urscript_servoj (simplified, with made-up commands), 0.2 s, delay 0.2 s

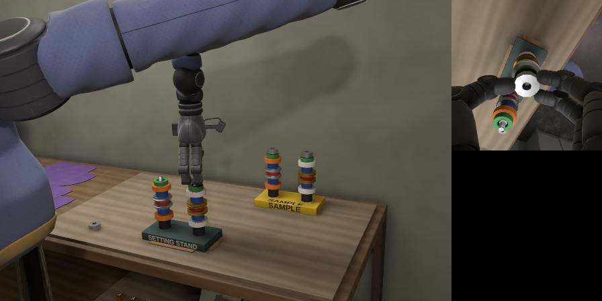R joints 114 54 -119 135 -74 4 -30, 543 -284 190, -1 0 -100, -95 -31 1, 26, tips 0 -26 159, 15 22 160, -15 21 159. Torso joints 784. Base. Camera -484 -818 612, 88 38 -29, 38 -92 -5
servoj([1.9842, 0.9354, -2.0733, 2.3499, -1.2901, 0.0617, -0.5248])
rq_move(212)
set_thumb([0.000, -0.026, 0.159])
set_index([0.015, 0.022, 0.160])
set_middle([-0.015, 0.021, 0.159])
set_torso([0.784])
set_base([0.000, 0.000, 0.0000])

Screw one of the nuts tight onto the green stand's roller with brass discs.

servoj([1.9734, 0.9351, -2.0648, 2.3461, -1.2931, 0.0594, 0.2484])
rq_move(237)
set_thumb([0.000, -0.016, 0.154])
set_index([0.015, 0.013, 0.156])
set_middle([-0.015, 0.014, 0.156])
set_base([0.000, 0.000, -0.0002])
